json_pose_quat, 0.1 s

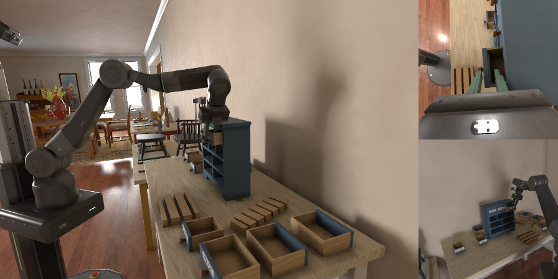R 626 298 1077, -34 39 -86, 75 66 0, 28. Base. Camera 975 -555 1252, -38 90 -21, 93 38 -4
{"arm": {"position": [0.626, 0.298, 1.077], "rotation": [0.242, -0.399, -0.878, -0.111], "gripper": 0.028}, "base": [0.000, 0.000, 0.000]}

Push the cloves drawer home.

{"arm": {"position": [0.626, 0.297, 1.080]}}
